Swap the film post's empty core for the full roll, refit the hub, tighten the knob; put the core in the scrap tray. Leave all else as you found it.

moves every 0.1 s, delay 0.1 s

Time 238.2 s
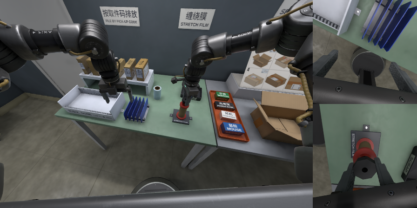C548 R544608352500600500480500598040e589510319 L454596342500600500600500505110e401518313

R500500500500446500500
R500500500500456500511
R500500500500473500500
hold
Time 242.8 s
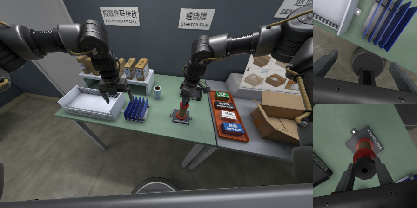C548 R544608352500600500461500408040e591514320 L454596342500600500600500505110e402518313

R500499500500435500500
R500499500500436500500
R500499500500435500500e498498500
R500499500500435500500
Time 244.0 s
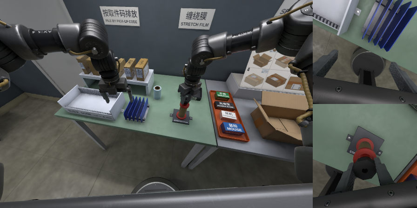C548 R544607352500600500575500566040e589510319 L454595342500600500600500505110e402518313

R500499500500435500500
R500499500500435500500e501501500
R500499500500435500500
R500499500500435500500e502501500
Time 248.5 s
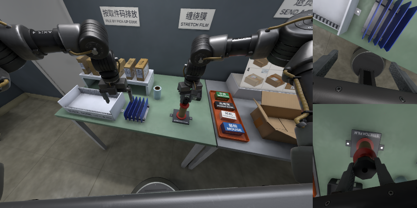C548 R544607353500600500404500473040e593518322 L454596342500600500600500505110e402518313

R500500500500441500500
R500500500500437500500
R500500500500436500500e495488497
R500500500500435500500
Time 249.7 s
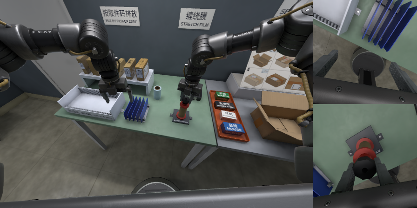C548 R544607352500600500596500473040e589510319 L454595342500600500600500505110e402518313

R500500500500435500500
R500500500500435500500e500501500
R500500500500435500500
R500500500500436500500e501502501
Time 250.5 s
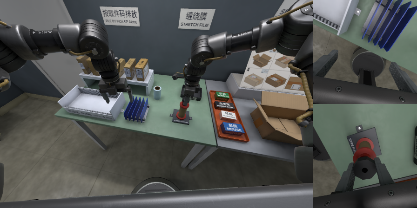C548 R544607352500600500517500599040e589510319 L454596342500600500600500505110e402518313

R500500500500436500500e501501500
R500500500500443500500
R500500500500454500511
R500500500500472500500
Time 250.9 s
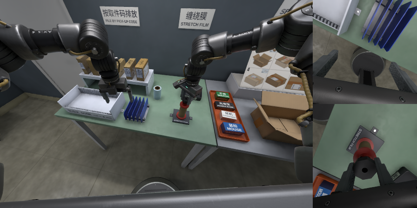C548 R544607352500600500437500577040e589510319 L454595342500600500600500505110e402518313

R500500500500488500500
hold
hold
hold
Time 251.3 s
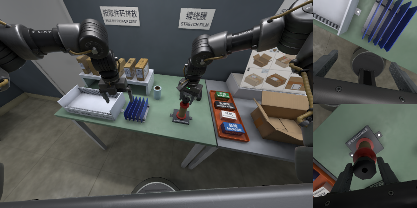C548 R544607353500600500419500559051e588509319 L454595342500600500600500505110e402518313

R499499499500523500500
R499499500500546500500
R500500500500560500500
R501500500500564500500
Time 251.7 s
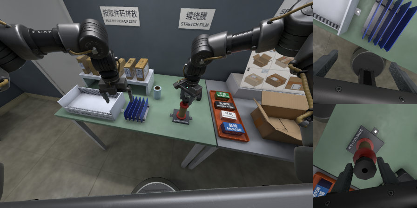C548 R544607352500600500458500591051e590511320 L454595342500600500600500505110e402518313

R501501500500565500500e505510503
R500500500500565500500
R500500500500565500500
R499500500500565500500
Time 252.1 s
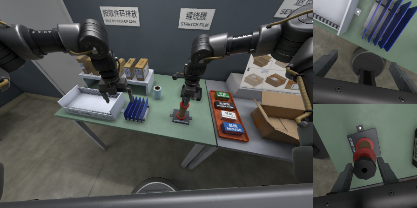C548 R544607352500600500534500594051e592515321 L454595342500600500600500505110e402518313

R500500500500565500500e503507502
R500500500500565500500e500500500
R500500499500565500500
R499500499500564500500e499498499
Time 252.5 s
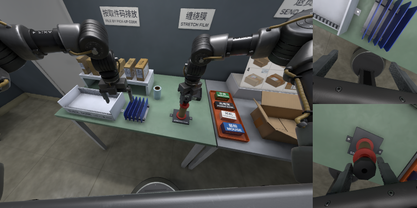C548 R544607353500600500598500521051e593518321 L454595342500600500600500505110e402518313

R500500500500565499500e499496499
R500499500500564499500
R500499500500565500500e500499500
R500500500500565500500
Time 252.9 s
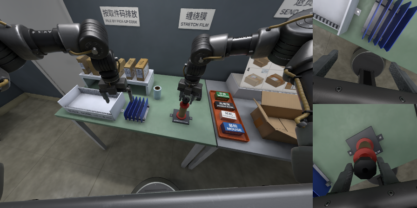C548 R544607353500600500577500436051e593518321 L454595342500600500600500505110e402518313

R500500500500565500500e500501500
R500500499500565500500e499498499
R500500499500565500500
R500500499500564500500e500499500
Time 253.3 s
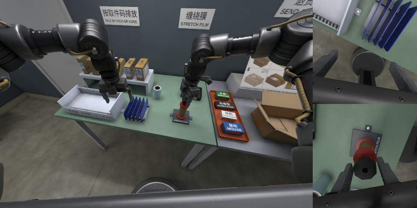C548 R544607352500600500498500400051e593517321 L454595342500600500600500505110e402518313

R500500500500557500500e499498500
R500499500500547500478
R500500500500528500500
hold
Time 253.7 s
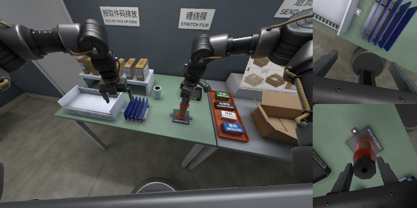C548 R544607352500600500439500421046e593518321 L454595342500600500600500505110e402518313

hold
hold
hold
R500500500500496500500
R500500500500477500500e498493498
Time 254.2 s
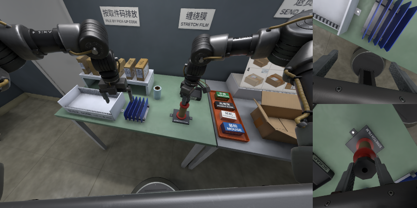C548 R544607352500600500438500422040e593518322 L454595342500600500600500505110e402518313

R500500500500456500500
R500500500500442500500
R500500500500436500500
R500500500500436500500e494488497
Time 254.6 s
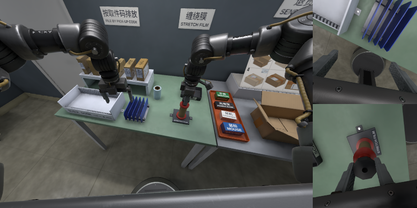C548 R544607353500600500494500400040e592515321 L454595342500600500600500505110e402518313

R500500500500435500500
R500500500500436500500
R500500500500434500500
R500500500500434500500e497496499
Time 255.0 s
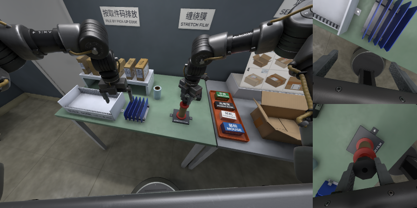C548 R544607352500600500574500433040e590510320 L454595342500600500600500505110e402518313

R500500500500435500500
R500500500500435500500e500500500
R500500500500435500500
R500500500500435500500e500500500
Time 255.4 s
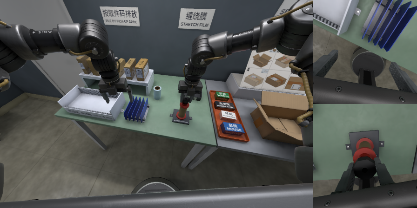C548 R544607352500600500599500517040e589510319 L454595342500600500600500505110e402518313

R500500500500436500500e500501500
R500500500500435500500
R500500500500435500500e500502501
R500500500500434500500
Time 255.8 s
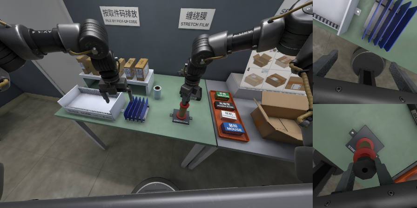C548 R544606352500600500559500581040e589509319 L454595342500600500600500505110e402518313

R500500500500435500500e501502501
R500500500500435500500
R500499500500437500500
R500498500500443500500
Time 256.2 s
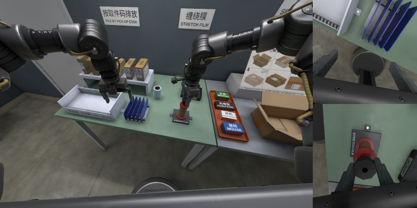C548 R544607352500600500472500596040e589509319 L454595342500600500600500505110e402518313

R499497500500453500500
R499498500500472500500
R500499500500489500500
hold
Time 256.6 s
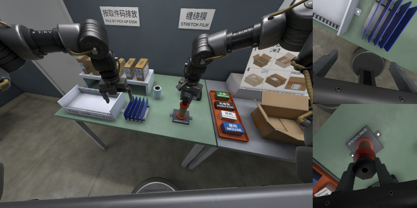C548 R544606353500600500419500559040e587506318 L454595342500600500600500505110e402518313

hold
R500491500500503500500
R502483502500506500500
R509484511500509500500
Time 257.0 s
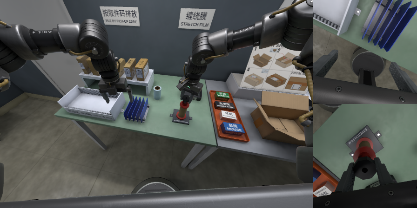C548 R544603353500600500421500562040e587505317 L454595342500600500600500505110e402518313

R518493523500511500500
R525507533500513500500
R527520537500515500500
R526532536501516500500e502534515
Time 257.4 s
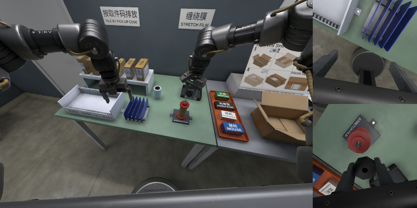C548 R552604364500600499433500575040e588509319 L454595342500600500600500505110e402518313

R522539531501516500500e502541516
R519545524501517500500
R515549519501517500500
R510552514501516499500
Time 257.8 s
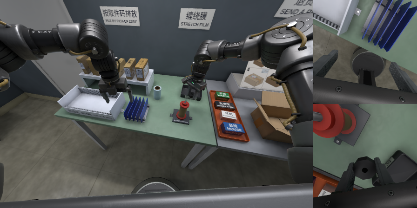C548 R560621375499600500452500588040e589525325 L454595342500600500600500505110e402518313

R506553510500516499500
R503549505500513500500e498543507
R502542502501510500500e500539504
R501528500501506500500
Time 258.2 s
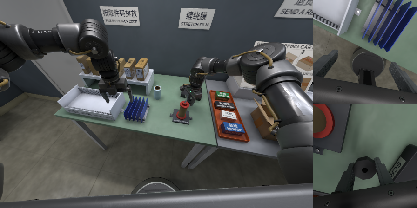C548 R562639377500600499468501595040e587537328 L454595341500600500600500505110e402518313

R500513500
R499504500
R499501499
hold
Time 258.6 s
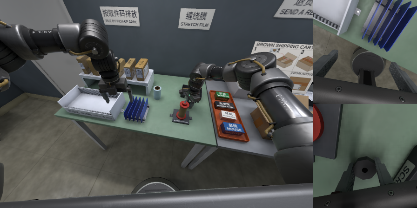C548 R562645378500600500471500596040e587545329 L454595342500600500600500505110e402518313

hold
hold
R500500500500500500516
hold
hold
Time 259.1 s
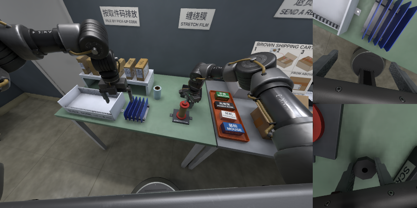C548 R562645378500600500471500596041e587545328 L454595342500600500600500505110e402518313

hold
R500493500500502500500
R500479500500505500500
R499464498500509500500
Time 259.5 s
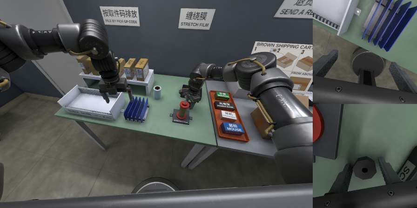C548 R562643378500600500473500596056e587543328 L454595342500600500600500505110e402518313

R497454495500513500500
R494451491500514500492
R491450487500515500500
R487452483499515500500
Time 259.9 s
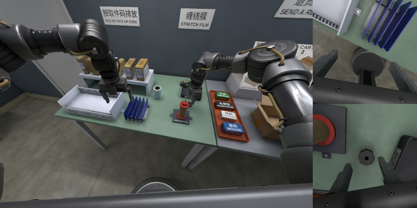C548 R561625375500600501490499599056e591531326 L454595342500600500600500505110e402518313

R484454479499515500500
R481457475500514500500e504469490
R479460471500514500500e502467489
R477468469499514500500e498470490
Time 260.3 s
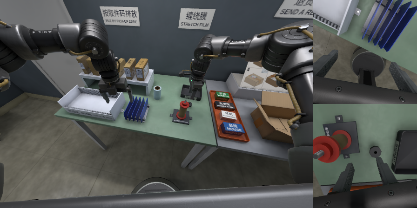C548 R554607366500600501510499599048e594518321 L454595342500600500600500505110e402518313

R475479467499514500500e496475491
R478498471499513500500e497490497
R485520479499512500500e499509504
R491530488499510500500
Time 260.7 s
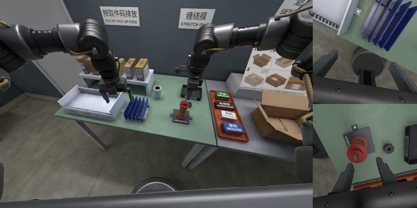C548 R545601355500600500529499596048e593514320 L454595342500600500600500505110e402518313

R497528495
R500517499
R500510500
R500505499
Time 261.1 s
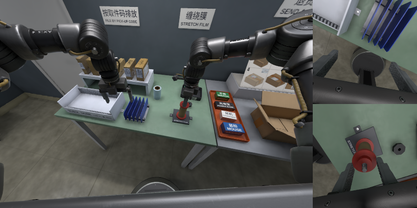C548 R544610352501600499535500594048e592519322 L454595341500600500600500505110e401518313

R500502500
R500501500
R500500500501500501473
R500500500
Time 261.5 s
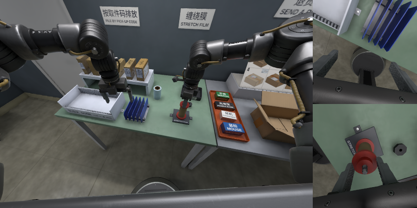C548 R544612352500600500535500594048e592520322 L454595342500600500600500505110e402518313

R500499500500500500500
hold
hold
R500500500
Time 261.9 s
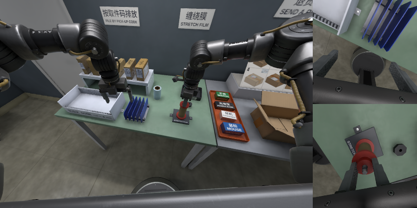C548 R544612353500600500535500594031e592520322 L454595342500600500600500505110e402518313

hold
hold
R500486500500503500500
R500471500500507500500
R500460500500509500500
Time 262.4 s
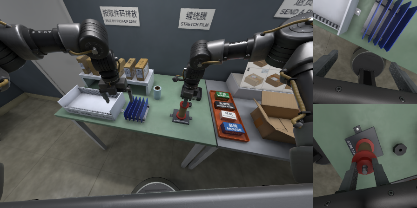C548 R544609352500600500538500593031e592517321 L454595341500600500600500505110e402518313

R499460501500510500500e496471489
R495470512500510500500e485474493
R490483525500510500500e475485500
R485499539500511500500
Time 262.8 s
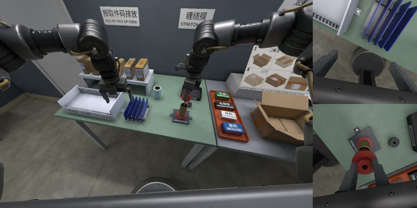C548 R543595356500600500550500587031e588508319 L454595342500600500600500505110e401518313

R482512547500513500500
R483527546500514499500
R486539539501514499500
R489548530501514500500
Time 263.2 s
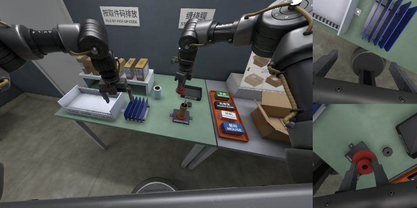C548 R536601372500600499565501576031e570518325 L454595341500600500600500505110e402518313

R492553522501514500500
R495557515501514500500
R497558509501514500500
R499555505501512500500
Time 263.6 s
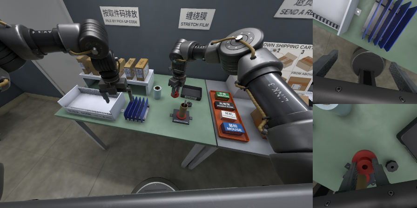C548 R533622381500600499578501562031e562536330 L454595342500600500600500505110e402518313

R500548502501509500500
R500531500501505500500
R500515499
hold
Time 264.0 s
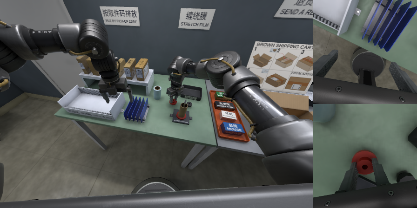C548 R532639382500600500584500553031e560546330 L454595341500600500600500505110e402518313

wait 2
R500500500
hold
R500500500500500500517
hold
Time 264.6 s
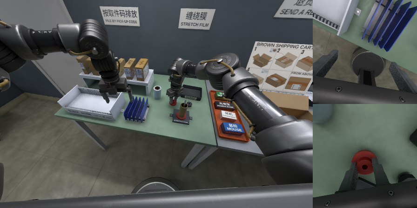C548 R533639382500600500584500554031e560546330 L454595342500600500600500505110e402518313

hold
hold
hold
hold
R500494499500501500512
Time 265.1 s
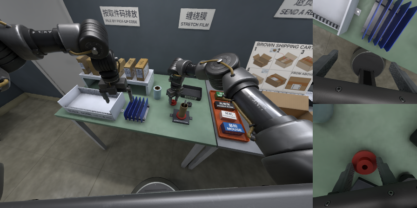C548 R533639382500600500584500554048e560546330 L454595342500600500600500505110e402518313

R500482499501502500500
R502473495503506502500
R505470487506512503500
R509470480508516504500
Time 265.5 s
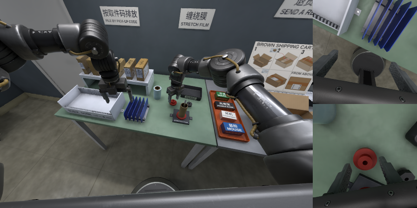C548 R533632380499600503587500548060e570539330 L454596342500600500600500505110e402518313

R510472475509517504500
R511475473509517504500
R511478471509517503500
R511480470509517503500
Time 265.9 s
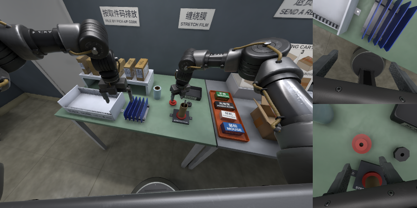C548 R537621371496598517596500526060e589532326 L454595342500600500600500505110e401518313

R512481469509517502500
R513485471509516501500
R512489473508515500500e509482493
R509502479506511500500e501489497
